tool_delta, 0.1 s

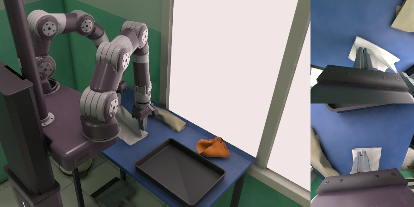R -44 963 1177, 0 100 0, -63 0 -78, 2. L -179 948 1358, 3 100 -3, 88 -4 -47, 2. Base. Camera 1041, 1 58 82, 100 -1 0

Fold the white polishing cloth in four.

R504476495500500500504 L519507495500500500503 B500500500
